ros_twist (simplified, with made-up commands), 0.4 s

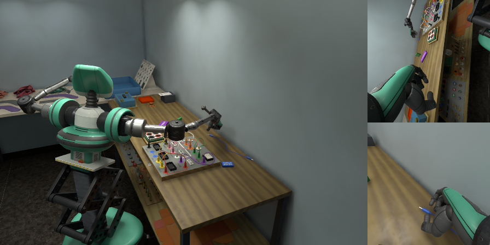R 608 -562 864, 11 40 -91, 97 -25 1, 13, tips 18 27 106, 17 67 108, 6 43 74, -10 41 66, -21 39 60. L 433 293 1005, 41 5 -91, -11 99 1, 13, tips 17 -27 106, 17 -67 108, 7 -44 74, -10 -40 66, -21 -39 59. Base. Camera -1002 -1046 1667, 84 36 -41, 39 -92 0

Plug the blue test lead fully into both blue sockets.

right_twist: {linear: {x: 0.052, y: -0.015, z: -0.087}, angular: {x: 0.11, y: -0.04, z: -0.22}}
right_gripper: {position: 0.013}
right_thumb: {thumb_x: 0.000, thumb_y: 0.000, thumb_z: 0.000}
right_index: {index_x: 0.000, index_y: 0.000, index_z: 0.000}
right_middle: {middle_x: 0.000, middle_y: 0.000, middle_z: 0.000}
right_ring: {ring_x: 0.000, ring_y: 0.000, ring_z: 0.000}
right_little: {little_x: 0.000, little_y: 0.000, little_z: 0.000}
left_twist: {linear: {x: 0.000, y: 0.000, z: 0.000}, angular: {x: 0.00, y: 0.00, z: 0.00}}
left_gripper: {position: 0.013}
left_thumb: {thumb_x: 0.000, thumb_y: 0.000, thumb_z: 0.000}
left_index: {index_x: 0.000, index_y: 0.000, index_z: 0.000}
left_middle: {middle_x: 0.000, middle_y: 0.000, middle_z: 0.000}
left_ring: {ring_x: 0.000, ring_y: 0.000, ring_z: 0.000}
left_little: {little_x: 0.000, little_y: 0.000, little_z: 0.000}
cmd_vel: {linear: {x: 0.000, y: 0.000}, angular: {z: 0.000}}
